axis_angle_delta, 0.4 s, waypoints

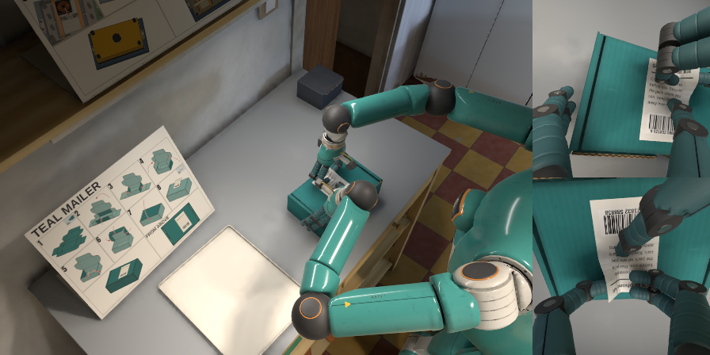R 525 38 922, 0 0 -100, 10 99 0, 22, tips 0 -22 130, 12 18 131, -12 18 131. L 480 122 911, 50 -17 -85, 1 -98 20, 126, tips 0 75 145, 12 -73 147, -12 -73 147. Base. Camera 120 775 2008, 40 -46 -80, -76 -64 -1

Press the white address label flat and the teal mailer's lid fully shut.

right position: 0.1 -0.3 0.3; gripper: 3.5; thumb: 0.0 -0.8 -0.2; index: 0.0 0.5 0.0; middle: 0.0 0.6 -0.1
left position: -0.1 0.1 -0.8; rotation: 0.96 0.28 -0.04 2.4; gripper: 11.8; thumb: 0.0 -0.9 0.4; index: 0.0 0.0 0.0; middle: 0.0 0.0 0.0
base: 0.0 0.0 0.0
